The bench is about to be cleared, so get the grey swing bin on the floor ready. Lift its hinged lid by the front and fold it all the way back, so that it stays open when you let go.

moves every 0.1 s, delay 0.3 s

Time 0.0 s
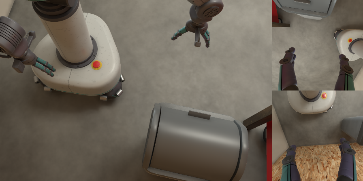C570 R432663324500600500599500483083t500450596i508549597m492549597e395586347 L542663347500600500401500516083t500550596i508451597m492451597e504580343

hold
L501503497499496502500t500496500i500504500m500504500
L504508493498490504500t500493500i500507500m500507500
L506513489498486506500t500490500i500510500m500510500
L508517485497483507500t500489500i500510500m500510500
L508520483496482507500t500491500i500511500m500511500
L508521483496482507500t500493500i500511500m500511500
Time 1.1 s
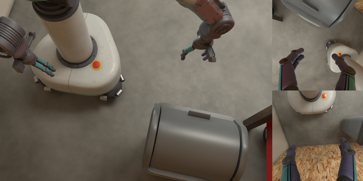C570 R432663324500600500599500483083t500450596i508549597m492549597e395586347 L547674338487599491403485481053t500534596i508469597m492469597e513590341

L507518486495482507500t500492500i500504500m500504500
L506518486495483507500t500492500
L506518486495483507500t500491498i500510498m500510498
L506517487495483507500t500498500i500501500m500501500
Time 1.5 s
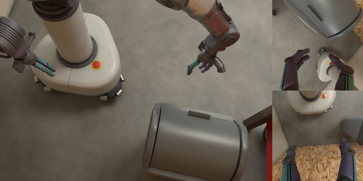C570 R432663324500600500599500483083t500450596i508549597m492549597e395586347 L550682331480596480413473459037t500527597i508479597m492479597e520599341

L505517488494483507500t500495499i500502499m500502499
L504517488494483507500t500501500i500496500m500496500
L504516488494483507500t500501500i500497500m500497500
L504516489494483507500
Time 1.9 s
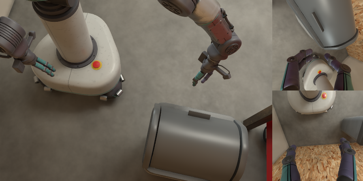C570 R432663324500600500599500483083t500450596i508549597m492549597e395586347 L552690325477592468429461441024t500520596i508484597m492484597e526607344

L504516489494484508500
L503515490494484508500
L503513491494484508500
L502512492493484508500e503517508
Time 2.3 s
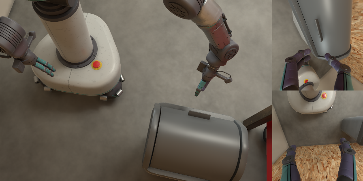C570 R432663324500600500599500483083t500450596i508549597m492549597e395586347 L554697320477586454451449430028t500520596i508481596m492481596e530615348

L501510494494485507500
L501507496495488506500
L501504498497493504500
hold
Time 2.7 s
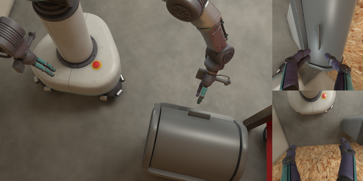C570 R432663324500600500599500483083t500450596i508549597m492549597e395586347 L555702316480578441475437426028t500520596i508481596m492481596e533623352

L499500500500499500500
hold
hold
L500500499
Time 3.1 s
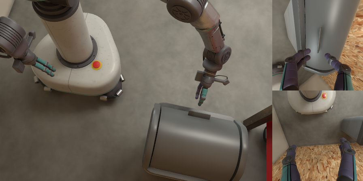C570 R432663324500600500599500483083t500450596i508549597m492549597e395586347 L556704315482575436484434427028t500520596i508481596m492481596e533626353

L500506494499499498500t500496500i500503500m500503500
L500512488499497496500t500495500i500504500m500504500
L500516485499497496500i500504500m500504500
L499516484499498497500t500495500i500504500m500504500
